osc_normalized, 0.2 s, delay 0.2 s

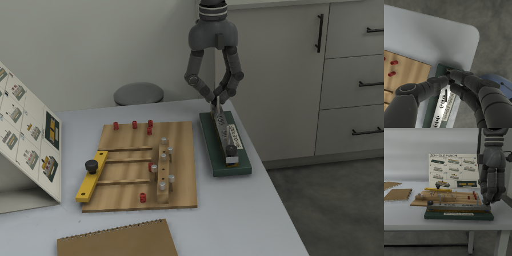R 743 -97 75, 0 0 -100, -84 -54 0, 2, tips 0 -11 174, 15 13 177, -15 15 177. Camera 504 907 553, 25 -84 -48, -96 -26 -3

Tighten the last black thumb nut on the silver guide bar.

[0.002, 0.001, 0.043, 0.001, 0.003, -0.044, 1.00, 0.000, 0.010, -0.005, 0.000, -0.012, -0.005, 0.000, -0.007, -0.001]
